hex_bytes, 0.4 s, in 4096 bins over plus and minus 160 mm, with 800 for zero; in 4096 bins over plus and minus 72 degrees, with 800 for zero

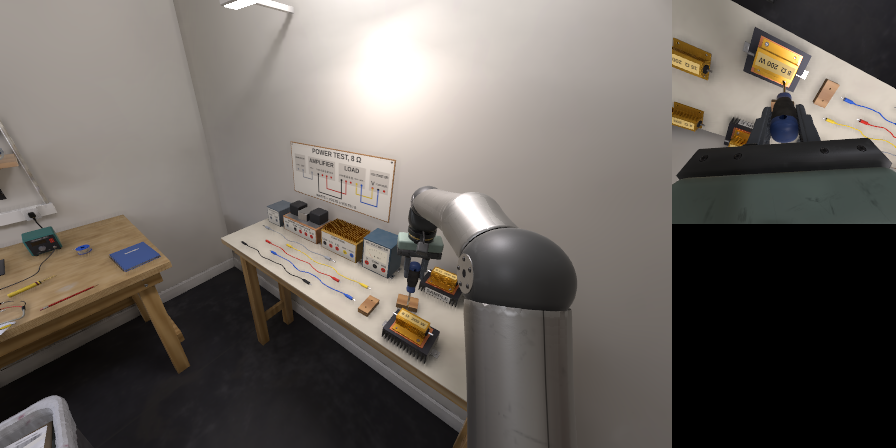R 222 463 563, 1 100 2, -98 0 19, 31. Base. Camera 684, 0 47 88, 100 0 0

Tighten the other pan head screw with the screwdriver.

7F381680281A806DACCD9800800800
